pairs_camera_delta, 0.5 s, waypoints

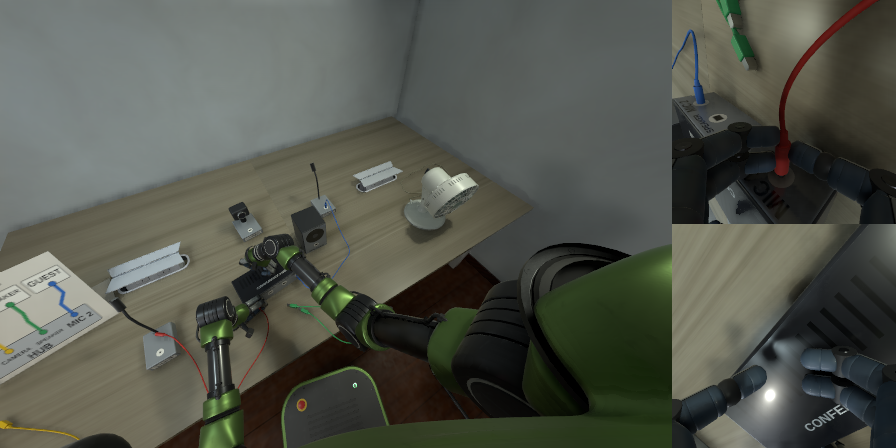R -305 185 887, -23 59 78, 97 23 12, 26, tips 0 -22 129, 12 21 131, -12 21 130. L -278 311 839, 43 4 90, -57 79 24, 5, tips 0 11 129, 12 -11 130, -12 -12 130. Base. Camera 1630, 0 -63 -78

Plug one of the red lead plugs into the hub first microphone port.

R: position x=+1 y=+6 z=+6 rotation rx=-0.2 ry=-0.4 rz=+0.0 grip=+5 thumb thumb_x=+0 thumb_y=+0 thumb_z=+0 index index_x=+0 index_y=+2 index_z=+3 middle middle_x=+0 middle_y=+7 middle_z=+4 | L: position x=-9 y=-8 z=+7 rotation rx=+0.0 ry=+0.0 rz=-0.1 grip=-5 thumb thumb_x=+0 thumb_y=-10 thumb_z=-7 index index_x=+0 index_y=+8 index_z=-4 middle middle_x=+0 middle_y=+8 middle_z=-5 | base forward=+0 left=+0 turn_left=+0.0
